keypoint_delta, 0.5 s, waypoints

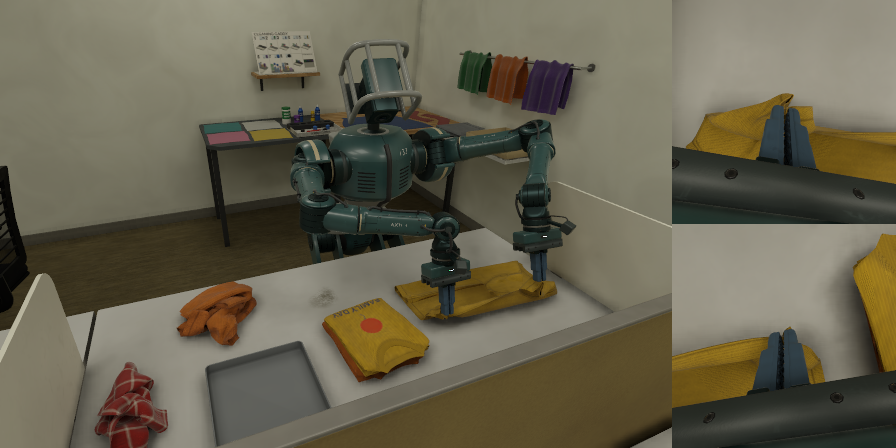R 271 642 789, 9 96 -27, -93 -2 -37, 3. L 522 599 866, 11 93 -35, -96 2 -27, 3. Base. Camera 706, 0 46 89, 100 0 0

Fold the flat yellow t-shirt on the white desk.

R487502530501494482509494485 L478501552509492482514494493 B500500500
